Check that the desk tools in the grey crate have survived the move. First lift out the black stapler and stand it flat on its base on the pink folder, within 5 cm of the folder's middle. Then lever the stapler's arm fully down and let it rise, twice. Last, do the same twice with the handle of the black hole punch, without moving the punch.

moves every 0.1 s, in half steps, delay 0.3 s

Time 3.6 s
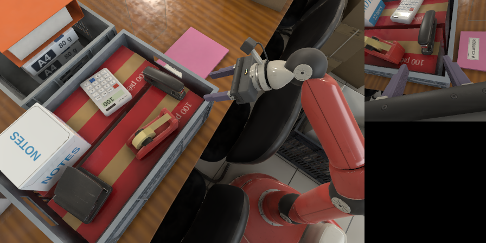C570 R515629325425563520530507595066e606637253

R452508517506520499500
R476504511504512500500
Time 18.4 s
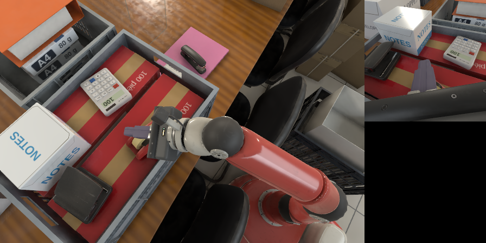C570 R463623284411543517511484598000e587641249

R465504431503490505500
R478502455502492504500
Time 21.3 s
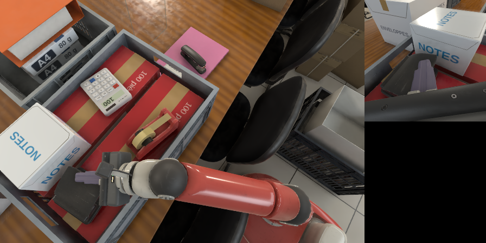C570 R437631263407537506500484599000e568649247

R507520505
R508526507
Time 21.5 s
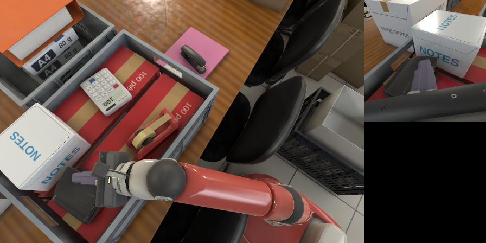C570 R437629263407538506500485599000e567649248

R509530509
R507534510
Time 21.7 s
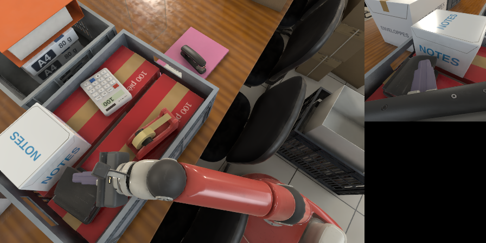C570 R437631264407537506500484599000e569648247

R506534511
R505532509
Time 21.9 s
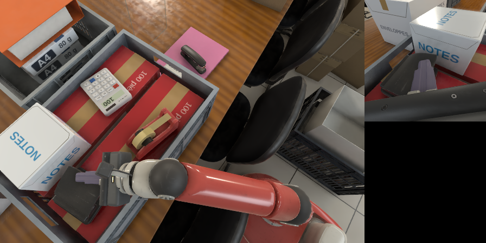C570 R438633264407537505500484599000e571647247

R501526506
hold
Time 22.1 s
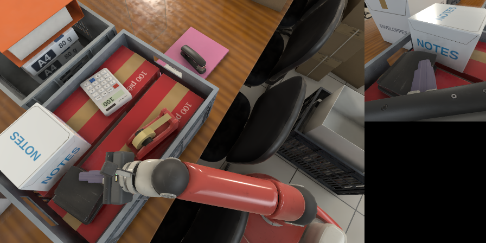C570 R439635265407536506500484599000e573646247

hold
R495504498
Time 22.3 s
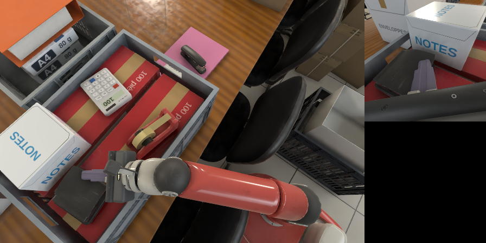C570 R439636265407535506500484599000e574645247

R492488493
R493466488
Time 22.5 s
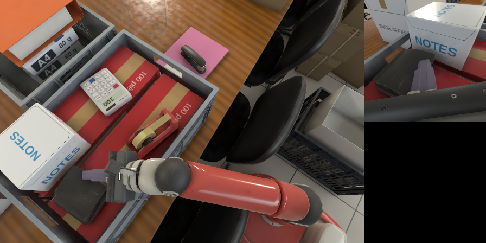C570 R439636266406535506500484599000e575645247

R503452485
R535452490
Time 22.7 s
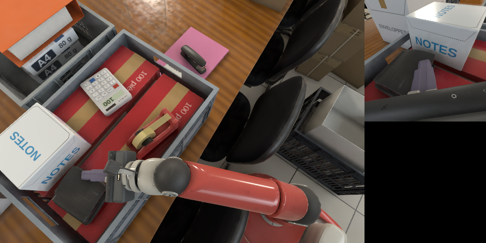C570 R438634265407536506500484599000e573646247

R566460491
R572468495
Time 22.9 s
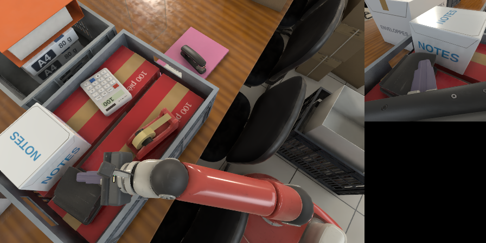C570 R438630263407537506500484599000e569648247

R553482496
R525494500
